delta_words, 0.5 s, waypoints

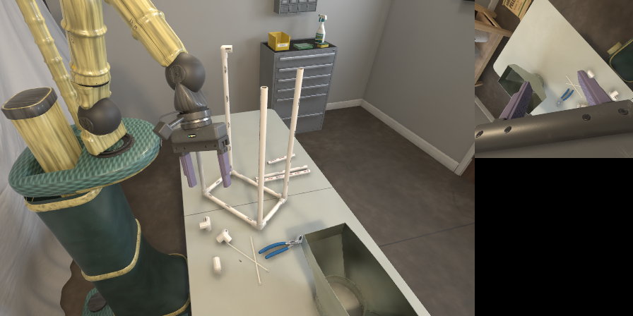R -72 371 398, 14 92 -37, -92 27 30, 76. Camera 919, -2 61 79, 100 3 0

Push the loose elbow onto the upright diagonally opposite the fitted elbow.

R right 28 down 197 away 3 tipaway 15 cw 23 tipright 11
